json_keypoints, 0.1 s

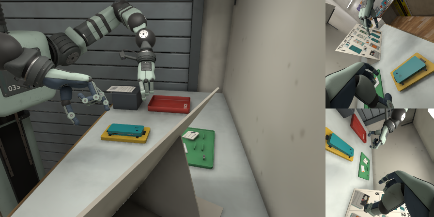R 456 -73 175, 48 -5 -88, 52 82 23, 40, tips 13 3 104, 13 75 105, 5 37 63, -8 34 56. L 450 175 126, 0 0 -100, -50 87 0, 36, tips 13 -6 94, 13 -72 95, 5 -37 62, -8 -34 55. Base. Camera 773 -390 376, -37 83 -41, 91 41 1
{"right": {"points": [398.7, -67.1, 280.6, 440.1, -98.0, 168.2, 471.4, -48.2, 182.3], "thumb": [12.8, 3.0, 104.4], "index": [13.2, 75.4, 105.2], "middle": [5.2, 36.7, 62.9], "ring": [-8.4, 33.6, 55.9]}, "left": {"points": [449.3, 175.6, 245.9, 435.9, 199.6, 125.8, 463.6, 151.2, 126.0], "thumb": [13.0, -6.0, 93.7], "index": [12.6, -72.3, 94.6], "middle": [5.5, -36.6, 62.4], "ring": [-8.5, -33.8, 55.4]}, "base": [0.0, 0.0, 0.000]}

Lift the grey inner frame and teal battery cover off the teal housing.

{"right": {"points": [380.3, -58.6, 266.2, 432.1, -87.0, 157.5, 455.3, -33.2, 171.2], "thumb": [12.9, 2.9, 104.4], "index": [13.3, 75.4, 105.2], "middle": [5.2, 36.7, 62.5], "ring": [-7.6, 33.6, 55.4]}, "left": {"points": [444.6, 160.8, 239.1, 435.2, 186.2, 118.8, 454.9, 133.8, 119.3], "thumb": [12.9, -5.5, 94.0], "middle": [5.4, -36.6, 62.6], "ring": [-8.5, -33.8, 55.3]}, "base": [-0.2, -0.2, 0.000]}
